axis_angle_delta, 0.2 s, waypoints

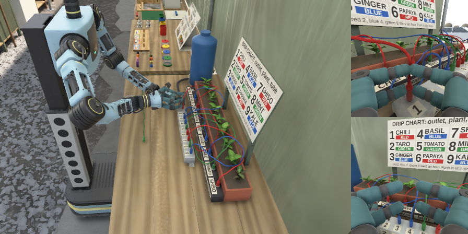R 497 -191 220, 97 24 -1, 24 -97 1, 17, tips 19 -16 109, 19 17 109, -19 17 109, -19 -17 109. L 563 -66 85, 79 -61 2, -61 -79 0, 0, tips 19 6 108, 19 -6 108, -19 -11 108, -19 11 108. Base. Camera 371 -1200 926, 10 77 -63, 99 -10 3

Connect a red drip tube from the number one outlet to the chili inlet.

right position: 0.0 0.0 0.0; gripper: 1.6; index: 0.0 0.0 0.0; middle: 0.0 0.0 0.0; ring: 0.0 0.0 0.0
left position: 0.0 0.0 -0.6; rotation: 0.80 0.55 0.24 0.1; thumb: 0.0 -1.0 -0.9; index: 0.0 1.4 -1.3; middle: 0.0 1.5 -1.3; ring: 0.0 -1.5 -1.3
base: 0.0 0.0 0.0
